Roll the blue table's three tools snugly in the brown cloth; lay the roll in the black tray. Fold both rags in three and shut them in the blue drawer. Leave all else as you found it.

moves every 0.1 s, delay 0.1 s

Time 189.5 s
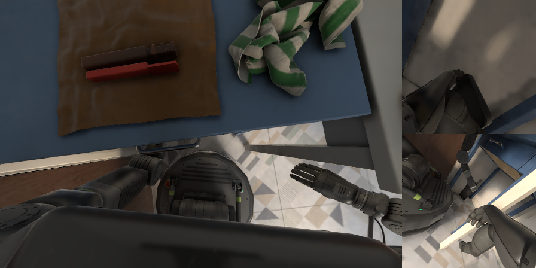C585 R589634216481598509413479545050t515514624i521579625m504579625r487579622l473582610e634518220 L411668310440524576579502561096t515526616i521383617m505384620r488385618l471390598e447618226 E505555

L501498494500497499500e501499502
L501499493500497500500e502500499
L501499492
L501499492500498500500
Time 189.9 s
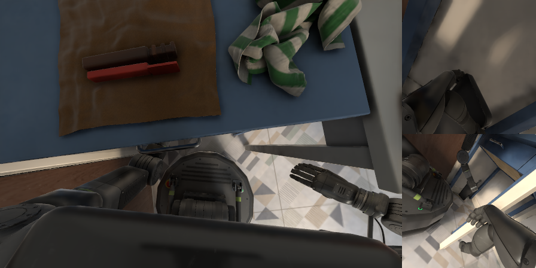C585 R589634217481598509413479545050t515514624i521579625m504579625r487579622l473582610e634519220 L411668308437524574576502565096t515526616i521383617m505384620r488385618l471390598e447618227 E505555

L501498492500498500500
L502499492500498500500
L501499492500498500500
L502499492500497500500e498500499
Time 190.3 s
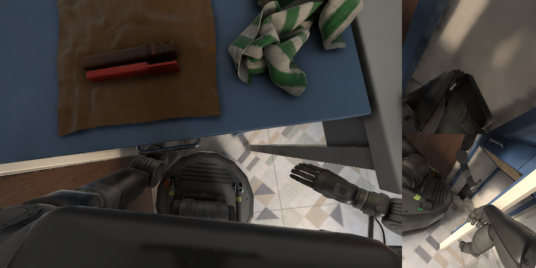C585 R589634217481598509413479545050t515514624i521579625m504579625r487579622l473582610e634518220 L412668305435524572574502567096t515526616i521383617m505384620r488385618l471390598e447619225 E505555

L501499492e495500499
L501499492500498500500e495500499
L501499492500498500500
L501499492500497500500
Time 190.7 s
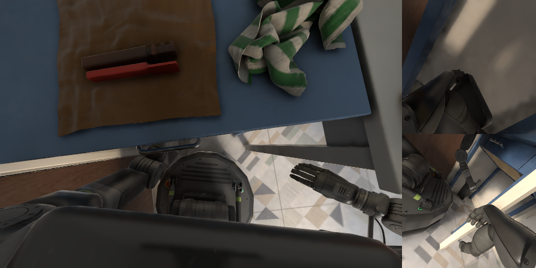C585 R589634217481598509413479545050t515514624i521579625m504579625r487579622l473582610e634519220 L412668302433524570572502569096t515526616i521383617m505384620r488385618l471390598e446619224 E505555

L501499492
L501499492501498500500
hold
hold
